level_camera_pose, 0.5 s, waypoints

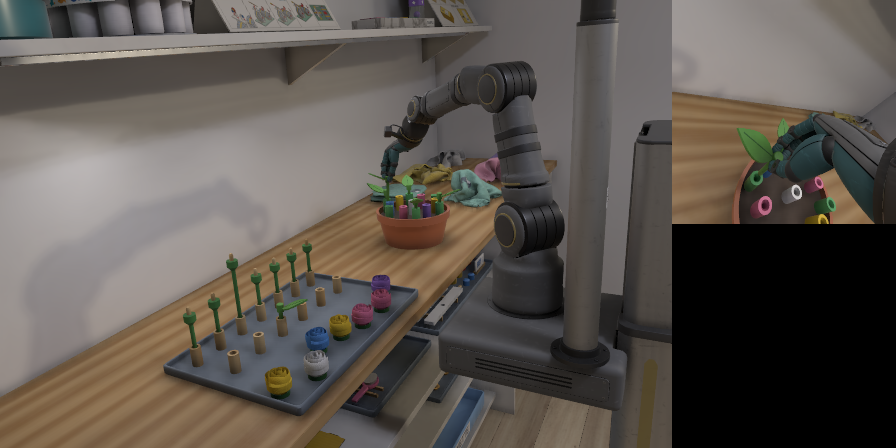R 112 330 1437, -25 97 -6, -25 -1 97, 8, tips 13 29 105, 20 50 105, 6 49 106. Base. Camera 524, -2 30 95, 100 8 0
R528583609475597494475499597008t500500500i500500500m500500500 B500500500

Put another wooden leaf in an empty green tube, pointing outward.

R528584609475597494475499597000t501506498i499498500m500497499
